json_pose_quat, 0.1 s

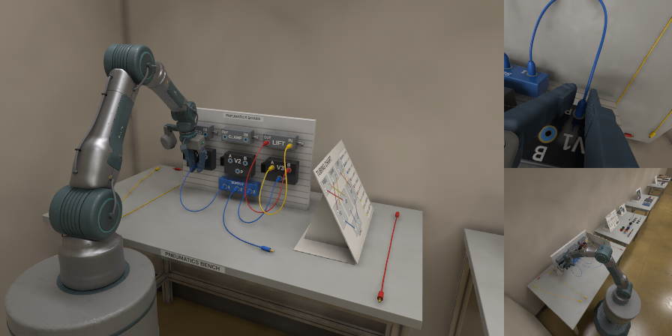R 646 127 118, 25 2 -97, -6 100 1, 20. Base. Camera -523 -722 593, 85 43 -31, 46 -89 3
{"arm": {"position": [0.646, 0.127, 0.118], "rotation": [0.127, -0.030, 0.991, 0.007], "gripper": 0.020}, "base": [0.000, 0.000, 0.000]}

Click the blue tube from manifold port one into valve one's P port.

{"arm": {"position": [0.634, 0.125, 0.147], "rotation": [0.127, -0.021, 0.992, 0.007]}}
